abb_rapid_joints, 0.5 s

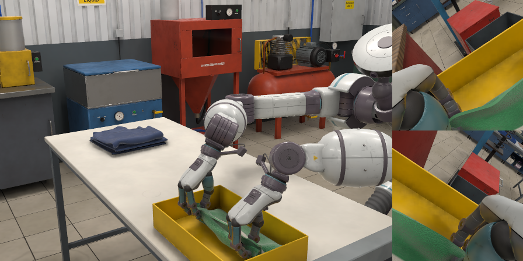R joints 128 24 -84 72 62 -75 52, 980 -52 57, -8 0 -100, 100 -4 -8, 4, tips 23 43 154, 35 67 155, 7 66 155. L joints 134 34 -96 72 75 -63 41, 992 183 56, -7 -1 -100, -100 4 7, 5, tips 22 -43 153, 28 -69 155, 6 -67 154. Torso joints 241. Base. Camera 1635 918 658, -53 -80 -29, -83 56 -1
T_ROB_R: MoveAbsJ [127.5,23.8,-84.1,71.8,62.3,-74.5,52.4], vmax, fine, tool0;
T_ROB_R: g_MoveTo 3.6;
T_ROB_R: Set_thumb [23.0,42.7,153.6];
T_ROB_R: Set_index [34.6,67.4,154.9];
T_ROB_R: Set_middle [6.8,66.1,155.4];
T_ROB_L: MoveAbsJ [134.0,34.3,-95.7,72.1,75.0,-62.5,40.5], vmax, fine, tool0;
T_ROB_L: g_MoveTo 4.7;
T_ROB_L: Set_thumb [22.5,-42.7,153.1];
T_ROB_L: Set_index [28.2,-68.9,154.5];
T_ROB_L: Set_middle [6.2,-66.6,154.5];
Set_torso [241.3];
Set_base [0.0,0.0,0.0];

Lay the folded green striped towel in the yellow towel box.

T_ROB_R: MoveAbsJ [126.9,23.2,-84.0,70.2,61.2,-72.8,51.9], vmax, fine, tool0;
T_ROB_R: g_MoveTo 0.0;
T_ROB_R: Set_thumb [24.9,75.1,140.6];
T_ROB_R: Set_index [29.3,47.4,145.9];
T_ROB_R: Set_middle [6.7,53.8,149.4];
T_ROB_L: MoveAbsJ [133.1,33.2,-95.5,70.1,74.3,-61.3,39.9], vmax, fine, tool0;
T_ROB_L: g_MoveTo 0.0;
T_ROB_L: Set_thumb [25.3,-73.0,140.7];
T_ROB_L: Set_index [28.7,-48.9,146.0];
T_ROB_L: Set_middle [6.8,-56.8,149.5];
Set_base [0.0,-0.2,0.0];
